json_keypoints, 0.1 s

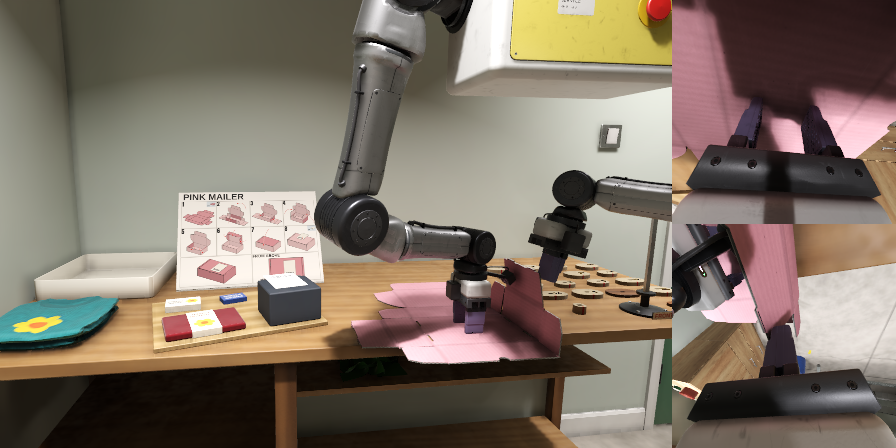R 140 -101 142, 0 26 -97, 1 -97 -26, 0. L 217 27 15, 0 0 -100, -100 -1 0, 50. Base. Camera -626 418 366, 98 -11 -15, -11 -99 1
{"right": {"points": [139.7, -132.0, 258.2, 139.6, -91.1, 144.9, 139.9, -110.4, 139.8]}, "left": {"points": [216.7, 26.6, 134.8, 181.8, 26.1, 14.8, 251.6, 26.9, 14.8]}, "base": [0.0, 0.0, 0.000]}

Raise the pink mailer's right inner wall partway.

{"right": {"points": [116.9, -155.9, 259.0, 116.1, -111.5, 147.1, 116.3, -130.6, 141.3]}, "left": {"points": [215.9, 26.8, 125.9, 180.9, 26.5, 6.0, 250.7, 27.5, 5.9]}, "base": [0.0, -0.1, 0.000]}
